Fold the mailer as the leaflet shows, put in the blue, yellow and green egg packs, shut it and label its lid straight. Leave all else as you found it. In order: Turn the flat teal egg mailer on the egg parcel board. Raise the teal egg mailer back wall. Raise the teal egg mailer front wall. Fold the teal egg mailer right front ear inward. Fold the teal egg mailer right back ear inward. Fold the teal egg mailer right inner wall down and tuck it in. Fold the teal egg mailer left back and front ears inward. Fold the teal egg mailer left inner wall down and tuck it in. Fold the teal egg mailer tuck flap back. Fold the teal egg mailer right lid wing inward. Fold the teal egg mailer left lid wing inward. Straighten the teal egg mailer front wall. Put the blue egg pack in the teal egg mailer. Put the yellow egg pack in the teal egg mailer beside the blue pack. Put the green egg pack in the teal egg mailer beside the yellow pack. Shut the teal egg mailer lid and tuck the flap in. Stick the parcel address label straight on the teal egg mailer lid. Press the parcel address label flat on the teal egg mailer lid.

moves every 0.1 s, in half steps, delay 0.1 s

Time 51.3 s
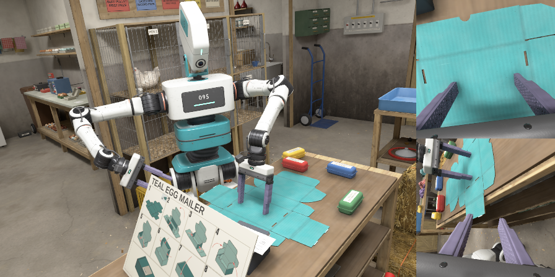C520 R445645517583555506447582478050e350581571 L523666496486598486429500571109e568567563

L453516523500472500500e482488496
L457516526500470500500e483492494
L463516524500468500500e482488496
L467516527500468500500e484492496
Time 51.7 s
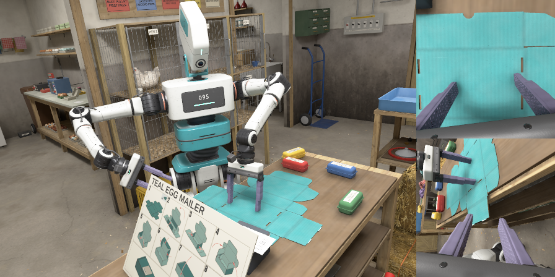C520 R444645517583555506447582478050e350581571 L516666500488598483418500557109e565564562

L473516525500466500500e488498497
L481516524500466500500e488494497
L487516525502466500500e490496497
L493516525502466500500e494502497
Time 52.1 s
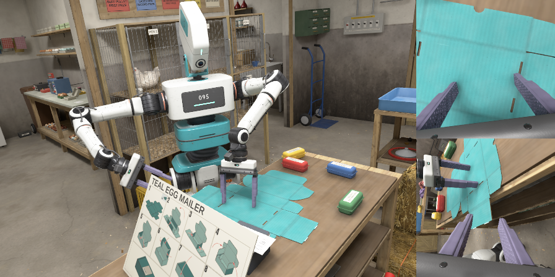C520 R444645517583555506447582478050e350581571 L512666503492598480407500536110e564562562

L499516526502466500500e494500497
L502516524504464500500e488496497
L504516521504464500500e486496497
L504516521504464500500e488498497
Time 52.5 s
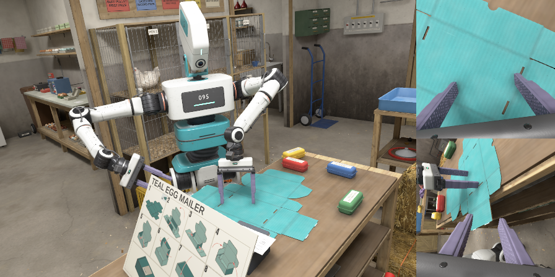C520 R444646517583555506447582478050e350580571 L512666506497597478401500512110e563560562

L504516519504464500500e492508495
L503516514504466500500e499518494
L501516510504470500500
L499516508504474500500
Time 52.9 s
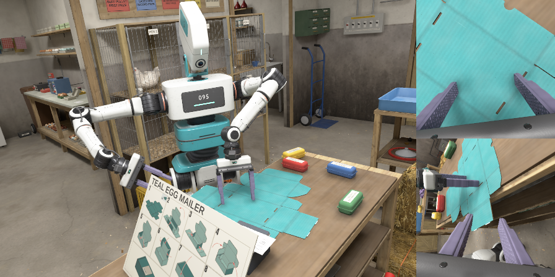C520 R444645517583555506447582478050e350580571 L512666509503598478401500488110e561560562

L499516506504482500500
hold
hold
R507508509501506494495 L500504502
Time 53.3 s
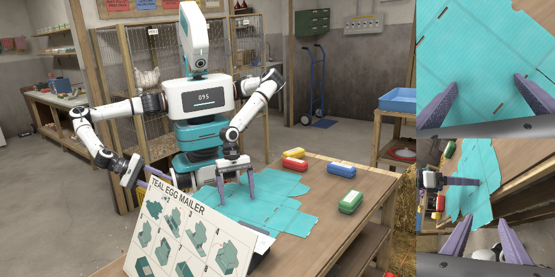C520 R444646517583555506447582478050e350580571 L512666509504598479402500482110e560560561

R516518522502514484500 L500492502
R524524537503524474500 L500468502
R530528543501530468500 L502446500498500500473
R528528541503528472500 L512446503496506502500
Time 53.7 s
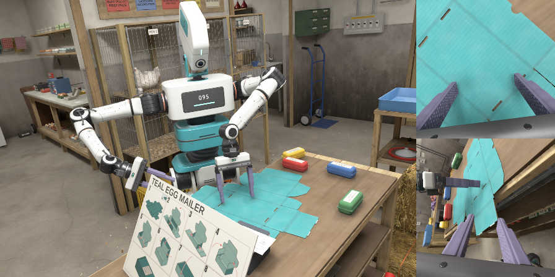C520 R449650523590543495457589485045e348583576 L512661509504598480402500480110e561558562

R523526534502526476500 L521454506493512505500
R521524532502524478500 L527458507491516505500
R521524532502522478500 L535462512489522507500
R523524532500522476500e524514446 L545470515485528509500
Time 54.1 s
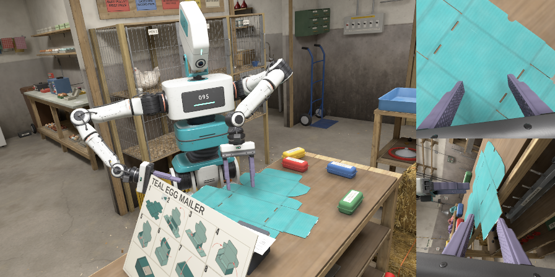C520 R455656532594523477475597495045e349584574 L518650511497596472400495493083e573551570

R523524529500524476500e528536443 L551478515483532508500
R527528531501526474500 L558476518481536510500
R533534535503530472500 L568468523477544512500
R542536524502526478500 L576466526474550513477
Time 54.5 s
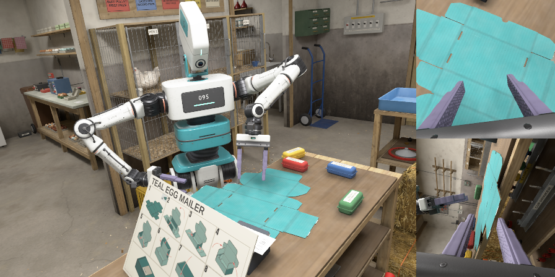C520 R461662539591505459495600499045e358597560 L531644515480590461403489523083e595552588

R548528499501516488500e545576474 L574468524474548515500e596566624
R550520481e527550495 L572470521476546514500e576588618
R544512478500502500500e516530498 L570474521477546512500e553592606
R538506480e517520494 L572476521477546512500e533582590
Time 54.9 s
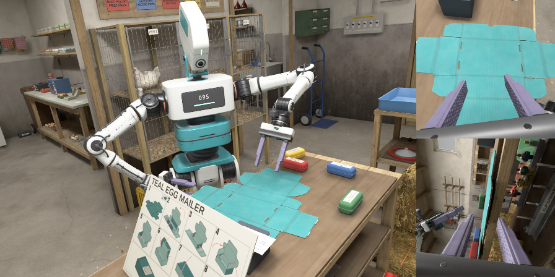C520 R471667537588499452501600500045e365610556 L547637520456579457419486557060e612570614

R534502481 L574476522475546511500e519566568
R532502481500500500460 L574478524473548511500e509550547
R524502486500500500460 L568478523475546511500
R511500495502500500460 L560476518477542512500
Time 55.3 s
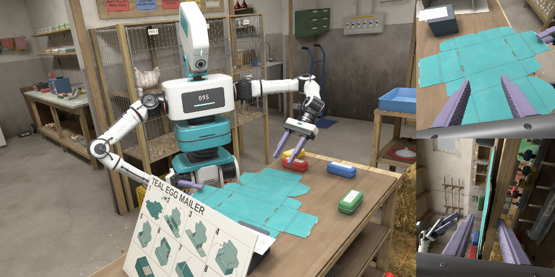C520 R478667533588499452500600500045e368612554 L561633525437567461441492581060e615579624

L549480515481536510500
R498500500 L535488512485526507500
R498500500500500500472 L519494506492514503500
L506498503496506502500
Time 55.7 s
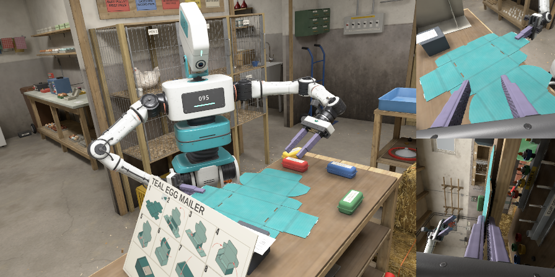C520 R478667533588500452500600500002e369613554 L572629528424557469463500593060e615583623

hold
hold
R500502500500500500500
hold
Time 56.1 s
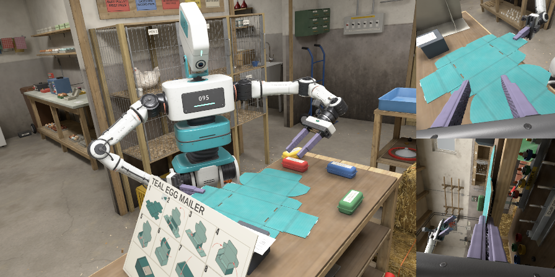C520 R478667533588499452500600500002e369613554 L571629528424557470463500593060e615583623

hold
R496500500
R481500492500490500500
R464500480500482500500
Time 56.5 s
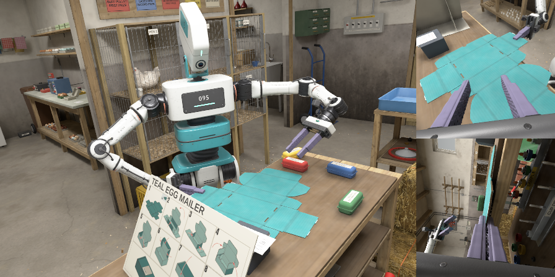C520 R477667532589499454501600500002e367611554 L572629528424557470463500593060e615583623

R453500471500476500500
R447500466500474500500
R449502465502472502500e487470505
R454502461502472502500e496482500
